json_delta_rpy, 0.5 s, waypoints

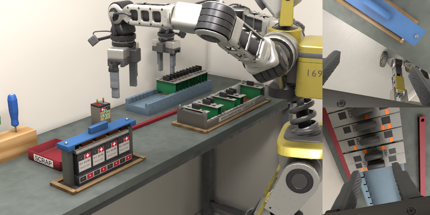R 544 -305 141, 0 0 -100, -95 32 0, 50. L 419 381 265, 0 0 -100, 0 -100 0, 110. Base. Camera -183 1695 687, 33 -89 -32, -94 -35 -1

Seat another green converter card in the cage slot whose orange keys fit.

{"right": {"position": {"x": 1.2, "y": -0.3, "z": -33.6}, "rotation": {"roll": 0.0, "pitch": -0.1, "yaw": 0.0}}, "left": {"position": {"x": 0.2, "y": -0.2, "z": -0.1}}}
